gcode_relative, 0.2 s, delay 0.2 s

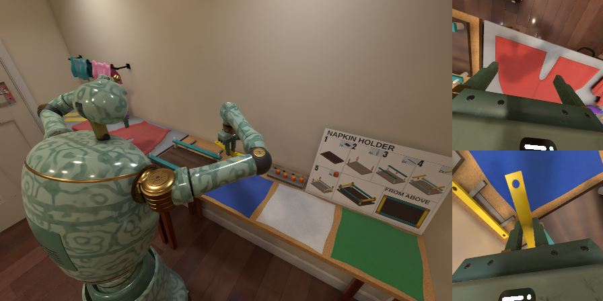R 558 -249 120, 1 0 -100, -90 43 -1, 21. L 432 355 190, 0 0 -100, 0 100 0, 110. Base. Camera -167 -610 687, 73 39 -57, 47 -88 0

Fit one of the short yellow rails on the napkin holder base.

T1 G91 G1 X-13.4 Y37.6 Z1.3 A0.0 B0.2 C-7.8 S0.0
